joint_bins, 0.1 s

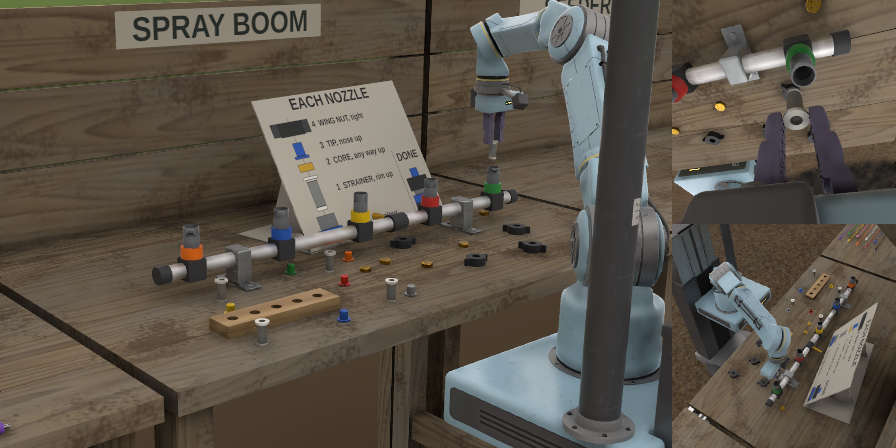R joints 45 46 30 60 -51 95 -48, 598 -330 999, -1 -1 -100, 1 -100 1, 19. Torso joints 449. Base. Camera -745 1193 1375, 74 -62 -27, -64 -77 1

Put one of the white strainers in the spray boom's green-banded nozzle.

128 130 127 125 127 129 126 42 128 128 128 128
